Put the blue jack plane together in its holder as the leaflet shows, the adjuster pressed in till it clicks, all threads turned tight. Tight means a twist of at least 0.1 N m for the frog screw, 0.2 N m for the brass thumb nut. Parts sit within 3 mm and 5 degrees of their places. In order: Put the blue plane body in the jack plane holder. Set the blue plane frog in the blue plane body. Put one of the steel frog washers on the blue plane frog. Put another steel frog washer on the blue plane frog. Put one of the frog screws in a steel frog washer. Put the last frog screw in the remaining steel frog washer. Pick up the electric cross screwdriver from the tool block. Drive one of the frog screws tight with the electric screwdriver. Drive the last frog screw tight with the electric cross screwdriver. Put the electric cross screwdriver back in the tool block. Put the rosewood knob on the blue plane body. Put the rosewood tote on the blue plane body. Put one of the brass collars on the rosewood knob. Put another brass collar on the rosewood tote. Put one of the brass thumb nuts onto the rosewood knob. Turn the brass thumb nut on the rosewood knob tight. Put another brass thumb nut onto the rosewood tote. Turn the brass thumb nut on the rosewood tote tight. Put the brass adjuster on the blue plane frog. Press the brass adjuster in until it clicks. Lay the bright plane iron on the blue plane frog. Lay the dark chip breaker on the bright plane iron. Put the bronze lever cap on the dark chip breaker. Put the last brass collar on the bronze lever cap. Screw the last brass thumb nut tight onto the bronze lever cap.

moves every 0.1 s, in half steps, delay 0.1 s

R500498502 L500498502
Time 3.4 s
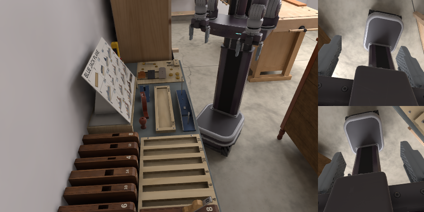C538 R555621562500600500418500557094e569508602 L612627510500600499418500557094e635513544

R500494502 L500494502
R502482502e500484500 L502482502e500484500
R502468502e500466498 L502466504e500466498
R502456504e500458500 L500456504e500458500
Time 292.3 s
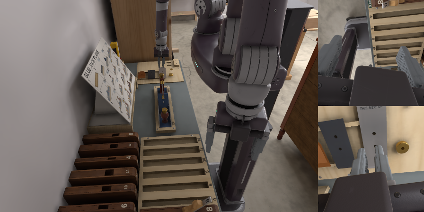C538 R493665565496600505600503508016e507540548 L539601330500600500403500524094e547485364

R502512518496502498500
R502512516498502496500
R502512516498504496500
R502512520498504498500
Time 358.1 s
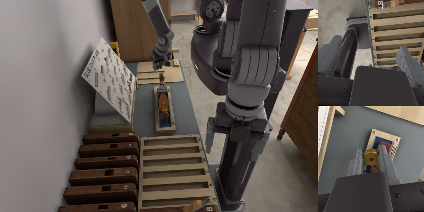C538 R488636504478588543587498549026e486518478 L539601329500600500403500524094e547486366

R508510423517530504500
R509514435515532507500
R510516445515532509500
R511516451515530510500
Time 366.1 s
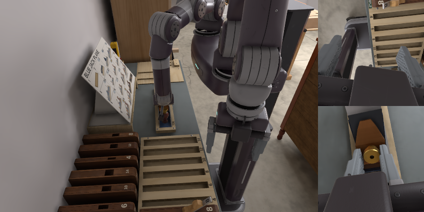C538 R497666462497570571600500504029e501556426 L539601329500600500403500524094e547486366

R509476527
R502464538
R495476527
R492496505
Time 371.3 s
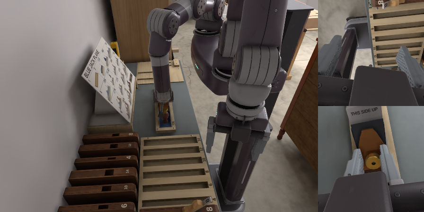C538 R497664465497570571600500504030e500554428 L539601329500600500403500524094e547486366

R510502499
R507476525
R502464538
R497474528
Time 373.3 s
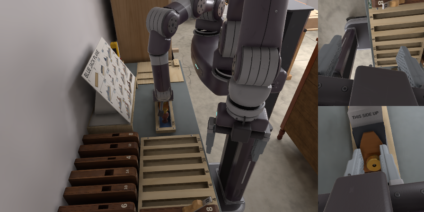C538 R497663466497570571600500504030e500555428 L539601329500600500403500524094e547486366

R506524477
R510502499
R507476525
R502464538
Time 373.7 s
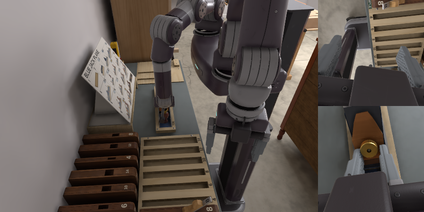C538 R498667462497570571600501504030e502557426 L539602329500600500403500524094e547486366

R495474529
R490496505
R494522477
R500536464
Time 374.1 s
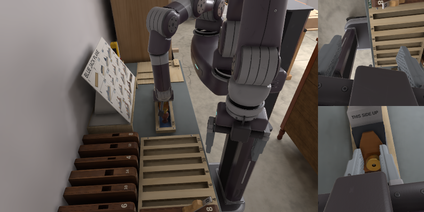C538 R497663466497570571600500504030e500554428 L539601329500600500403500524094e547486366

R505524473
R510502497
R509478527
R504468538
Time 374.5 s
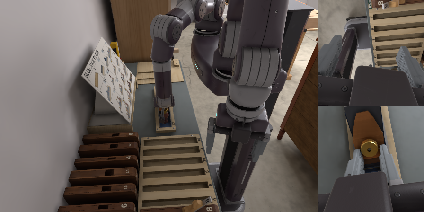C538 R498667462497570571600501504030e502557426 L539602329500600500403500524094e547486366

R500488518
R500508496
R499508490
hold
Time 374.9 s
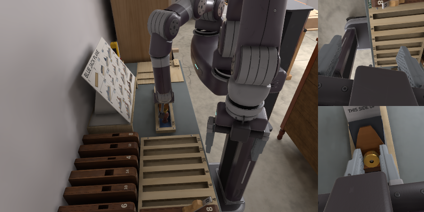C538 R497665465497571571600501504029e501555427 L539601329500600500403500524094e547486366

hold
hold
R500500504498500500471
hold
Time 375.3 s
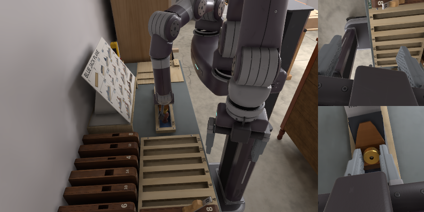C538 R497665464497571571600501504028e501555427 L539601329500600500403500524094e547486366

R500500502500500500500
hold
R500500502500502502500
R500500502499510512500
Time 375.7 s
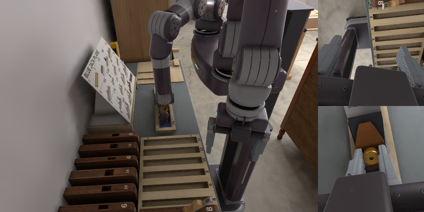C538 R497665464497571571600501504026e501555427 L539601329500600500403500524094e547486366

R500500502500520520500
R500500502498522522500
R500500502498520520500
R500498502500516516500
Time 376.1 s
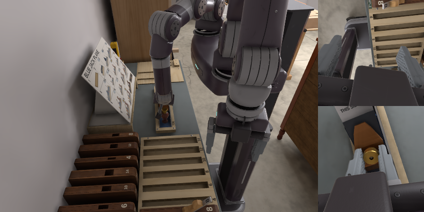C538 R497665464496571571599514491026e501555427 L539601329500600500403500524094e547486366

R500498502499510510500
R500500502499508508500
R500500502501508508500
R500500502501508508500
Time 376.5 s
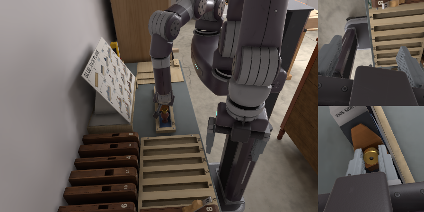C538 R497665464496570571596523482025e501555427 L539601329500600500403500524094e547486366

R500500502499510508500
R500498502497516514500
R500498502498518518500
R500498502499514514500
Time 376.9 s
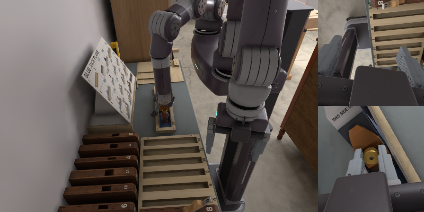C538 R497665464497571570592530474025e501555428 L539601329500600500403500524094e547486366

R500498502501512510500
R500498502501510510500
R500498502499508510500
R500500502499508508500
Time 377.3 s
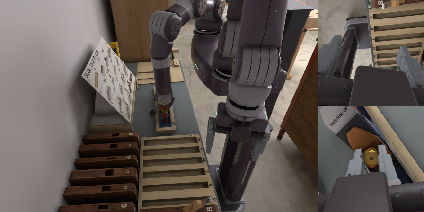C538 R497665464497571571587537467025e501555428 L539601329500600500403500524094e547486366

R500500502501508508500
hold
hold
R500498502498502502510
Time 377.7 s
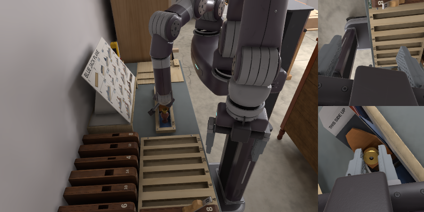C538 R497665464497570571584540464025e501555427 L539601329500600500403500524094e547486366

R500498502498502502509
R500500502
R500500502500500500500
R500496498
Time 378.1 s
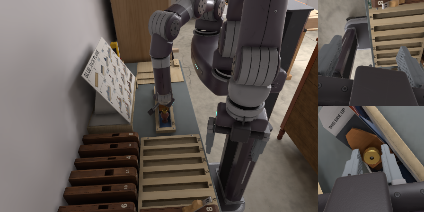C538 R497665464497571570584540463034e501555428 L539601329500600500403500524094e547486366

R501484488
R502470478
R503454474
R503442476
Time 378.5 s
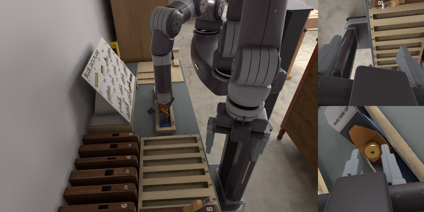C538 R497658460496571570584540463034e504548426 L539601329500600500403500524094e547486366

R503430486
R502424496
R500428500
R500436502
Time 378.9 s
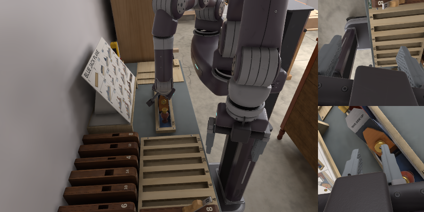C538 R498645457496571570584540463034e506537427 L539601329500600500403500524094e547486366

R500450504
R502468504
R502484502
hold
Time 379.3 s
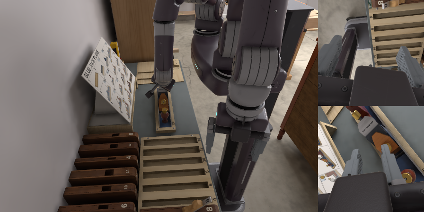C538 R498635457496571570584540463034e507527429 L539601329500600500403500524094e547486366

hold
hold
hold
hold
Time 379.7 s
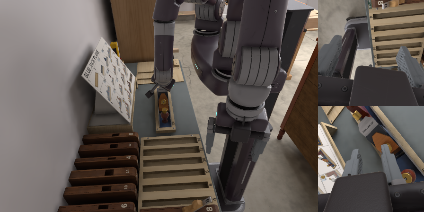C538 R498635457497571570584540463034e508527429 L539601329500600500403500524094e547486366

hold
hold
hold
hold
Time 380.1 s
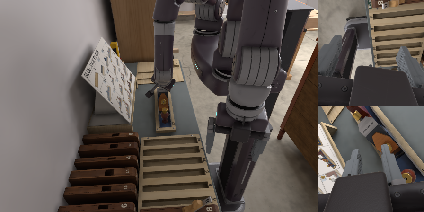C538 R498635457497571571584540463034e508527429 L539601329500600500403500524094e547486366

done
